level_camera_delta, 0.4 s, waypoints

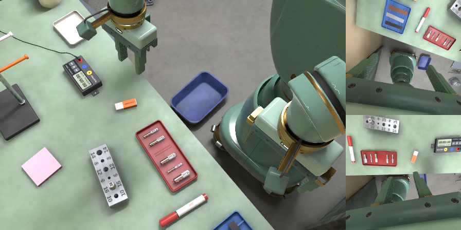R -90 583 418, -5 99 -10, -74 3 67, 44. L 170 516 171, 0 100 0, -69 0 72, 110. Camera 837, 0 90 44, 100 0 0

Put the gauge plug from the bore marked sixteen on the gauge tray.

R461570373463472524500 L500500499
